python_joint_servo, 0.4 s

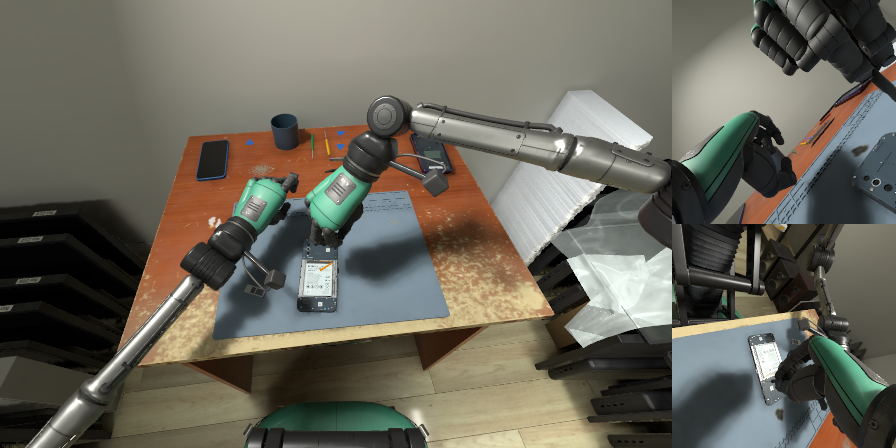R joints 86 32 -88 95 109 -71 -75, 427 -2 847, 10 1 -99, -65 76 -6, 0, tips 13 38 124, 21 48 122, 4 54 123, -9 33 67, -19 34 62. L joints 6 29 -24 111 -5 -8 22, 549 95 824, 73 -26 -63, -52 38 -76, 10, tips 17 -29 107, 18 -65 108, 6 -43 74, -10 -40 66, -21 -40 60. Torso joints 218. Base. Head 0 44. Camera 148 0 1259, 60 0 -80, 0 -100 0
right.servo_j([1.499, 0.561, -1.532, 1.660, 1.908, -1.234, -1.315])
right.gripper.move(0.000)
right.move_thumb(0.013, 0.038, 0.124)
right.move_index(0.021, 0.048, 0.122)
right.move_middle(0.004, 0.054, 0.123)
right.move_ring(-0.009, 0.033, 0.067)
right.move_little(-0.019, 0.034, 0.062)
left.servo_j([0.101, 0.510, -0.413, 1.932, -0.085, -0.144, 0.379])
left.gripper.move(0.010)
left.move_thumb(0.017, -0.029, 0.107)
left.move_index(0.018, -0.065, 0.108)
left.move_middle(0.006, -0.043, 0.074)
left.move_ring(-0.010, -0.040, 0.066)
left.move_little(-0.021, -0.040, 0.060)
torso.move(0.218)
base.move(0.000, 0.000, 0.000)
head.move(0.003, 0.766)

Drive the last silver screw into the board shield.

right.servo_j([1.499, 0.501, -1.517, 1.579, 1.945, -1.361, -1.507])
right.move_thumb(0.011, 0.046, 0.122)
right.move_index(0.020, 0.047, 0.122)
right.move_middle(0.005, 0.049, 0.120)
right.move_little(-0.018, 0.034, 0.063)
left.move_thumb(0.017, -0.028, 0.107)
left.move_ring(-0.010, -0.040, 0.065)
head.move(0.004, 0.766)
